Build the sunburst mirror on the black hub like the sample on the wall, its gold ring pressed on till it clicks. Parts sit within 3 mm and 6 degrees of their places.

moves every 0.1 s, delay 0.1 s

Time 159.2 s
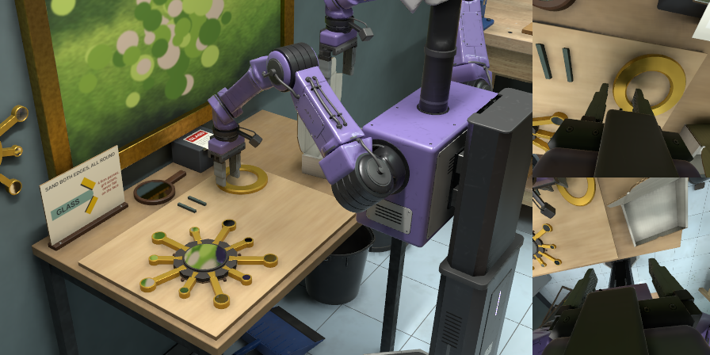C531 R543679661500600500563500578094e621630693 L473751659500600501563500578046e512647603

L500514499
L500507500
hold
hold
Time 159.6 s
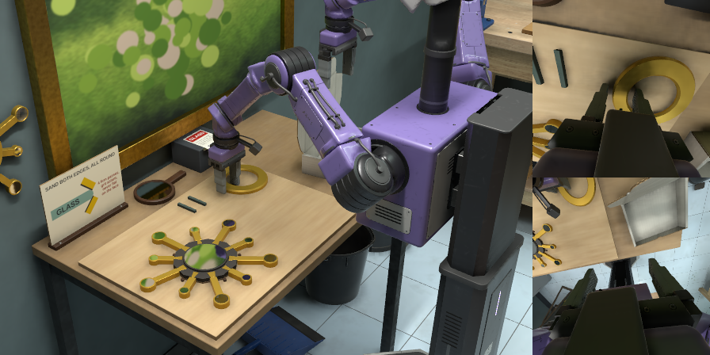C531 R543679661500600500563500578094e621630693 L473756659500600501563500578046e512649604

hold
L500500500500500500460
L500500500500500500460
L500499500500500500465
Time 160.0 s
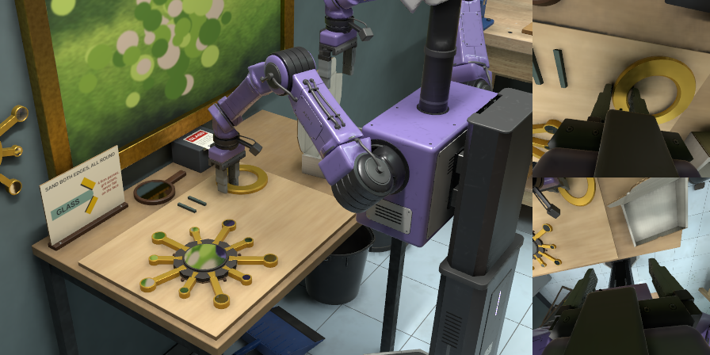C531 R543679661500600500563500578094e621630693 L473756659500600501563500578029e512649604

hold
hold
L500500500
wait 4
L500495500
L500489500
L500480499500501500500
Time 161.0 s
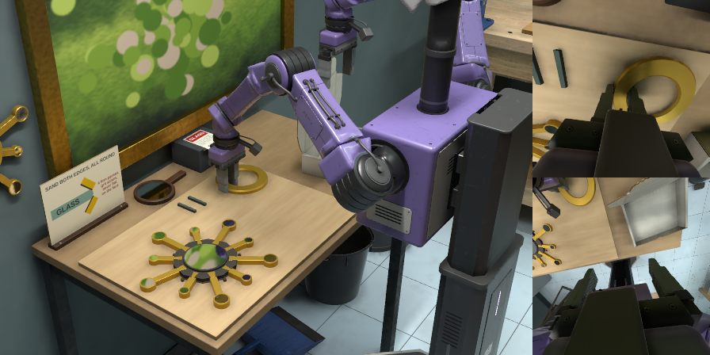C531 R543679661500600500563500578094e621630693 L473755659500600500563500578029e512648604

L500475496500503500500
L497477485500512500500
L492486470500523499500
L486495449500538499500
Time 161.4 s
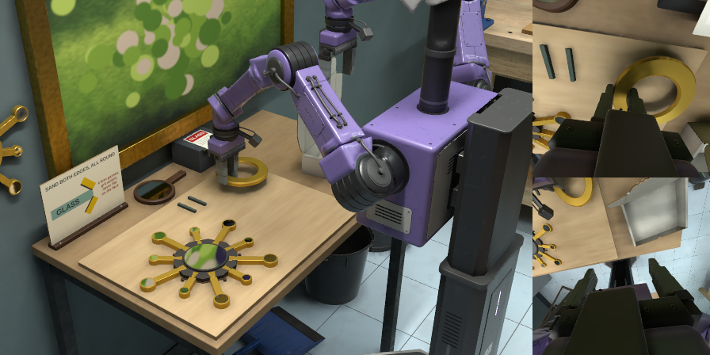C531 R543679661500600500563500578094e621630693 L473747656499600500569500572029e512643599

L482499433500550499500
L481499423500558500500
L481499420499561500500
L481499419499561500500
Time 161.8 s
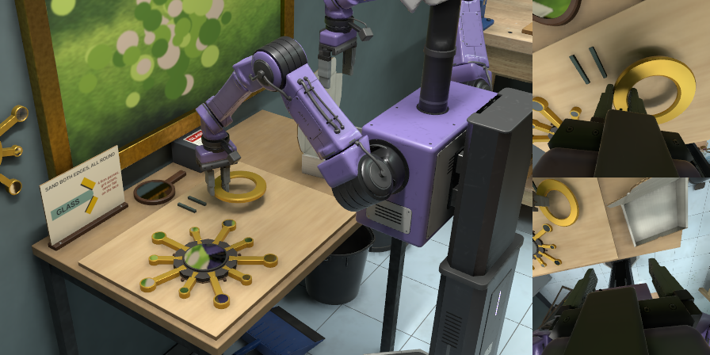C531 R543680661500600500563500578094e621630693 L466747633500600501598499520029e502636578

L480500419499561500500
L480501421500560500500
L481502425500557500500
L485504438499546500500
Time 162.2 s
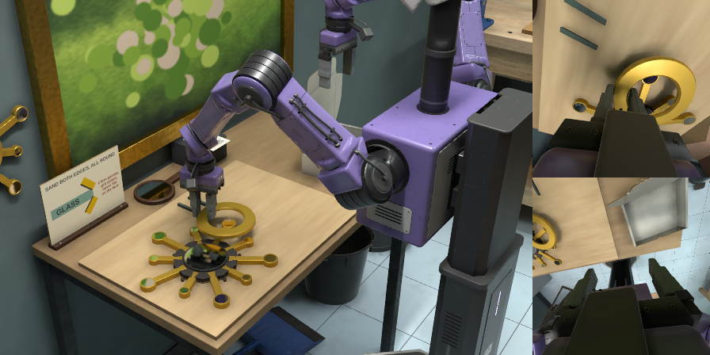C531 R543679661500600500563500578094e621630693 L459747605501600501585500448029e495637549

L489506455499534500500
L494506475499519501500
L497505489
hold
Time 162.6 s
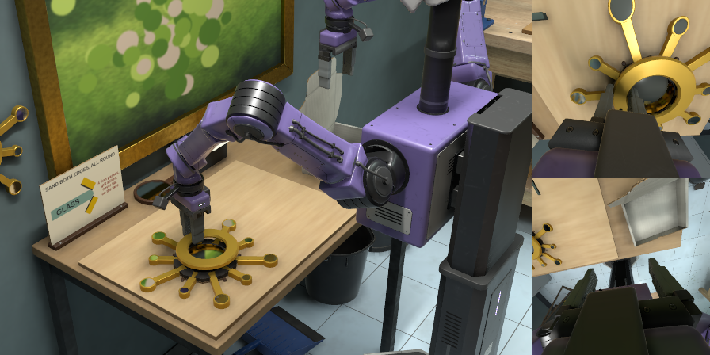C531 R543679661500600500563500578094e621630693 L455749590501600501559500419029e494641538

L500501500499500500500
hold
hold
hold
